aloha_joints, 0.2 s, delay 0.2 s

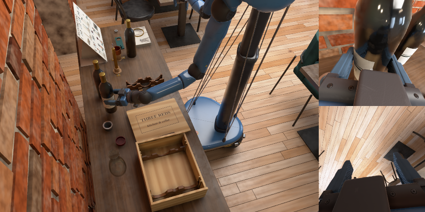R joints 41 15 97 -11 -108 -116, 399 -543 161, -7 -18 -98, 95 -31 -1, 91. L joints 40 9 76 71 -41 -79, 608 478 157, 96 0 -27, 0 -100 0, 73. Torso joints 791. Base. Camera 102 1297 1264, 15 -59 -79, -97 -25 0
[0.697, 0.160, 1.325, 1.245, -0.708, -1.380, 0.78, 0.714, 0.268, 1.687, -0.190, -1.879, -2.030, 0.97, 0.791, 0.000, 0.000, 0.000]

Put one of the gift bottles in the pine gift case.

[0.698, 0.151, 1.348, 1.252, -0.711, -1.379, 0.67, 0.719, 0.266, 1.687, -0.187, -1.877, -2.034, 0.97, 0.792, 0.000, 0.000, 0.000]
